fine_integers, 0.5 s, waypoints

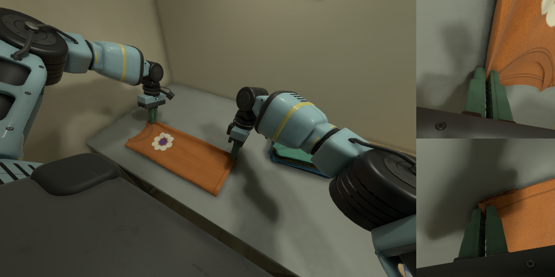R 504 94 827, -34 0 -94, -94 0 34, 4. L 505 492 827, -34 -1 -94, -94 0 34, 4. Base. Head 29 49. Camera 200 38 1254, 58 32 -75, 48 -88 0
50388,9448,82694,20276,-20371,-3601,423,50547,49153,82682,20364,-20230,-3458,392,0,0,0,4990,8511

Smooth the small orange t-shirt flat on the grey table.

50563,9543,82894,20277,-20389,-3581,2623,50723,49249,82882,20378,-20240,-3454,2592,-28,-32,-1,5004,8506
